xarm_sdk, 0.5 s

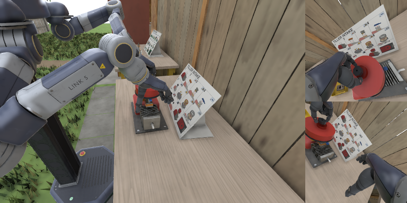R 464 -289 320, 0 1 -100, 91 42 0, 96, tips 15 -12 123, 21 106 124, 4 107 126, -13 107 122, -28 105 102. L 502 13 281, 0 -1 -100, -99 -17 0, 26, tips 15 -19 124, 14 -76 126, 7 -44 66, -10 -42 57, -22 -42 53. Base. Camera 380 -688 606, 18 81 -56, 98 -20 1
right.set_servo_cartesian([463.6, -289.3, 320.2, 179.9, -0.3, 115.0])
right.set_gripper_position(850)
right.move_thumb(14.8, -12.4, 122.9)
right.move_index(21.3, 105.6, 123.9)
right.move_middle(4.4, 106.8, 125.6)
right.move_ring(-12.6, 106.9, 121.7)
right.move_little(-28.4, 104.7, 102.0)
left.set_servo_cartesian([502.3, 12.9, 280.5, 179.7, -0.3, -80.2])
left.set_gripper_position(226)
left.move_thumb(14.6, -19.1, 124.3)
left.move_index(14.3, -75.5, 125.5)
left.move_middle(6.5, -43.9, 66.0)
left.move_ring(-9.8, -42.0, 57.5)
left.move_little(-21.9, -41.8, 52.9)
base.move(0.0, 0.0, 0.0)

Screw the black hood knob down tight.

right.set_servo_cartesian([463.6, -290.2, 320.0, 179.9, -0.4, 115.0])
right.move_thumb(15.6, -12.6, 123.3)
right.move_index(21.5, 106.0, 124.7)
right.move_middle(4.4, 107.3, 125.0)
right.move_ring(-12.6, 107.1, 121.6)
right.move_little(-28.4, 104.9, 102.1)
left.set_servo_cartesian([502.1, 12.5, 280.1, 180.1, -0.1, -17.0])
left.set_gripper_position(144)
left.move_thumb(14.9, -24.6, 124.7)
left.move_index(14.6, -69.5, 125.5)
left.move_middle(6.5, -43.6, 73.5)
left.move_ring(-9.7, -40.1, 65.7)
left.move_little(-21.5, -39.1, 58.8)
base.move(0.0, -0.1, 0.0)
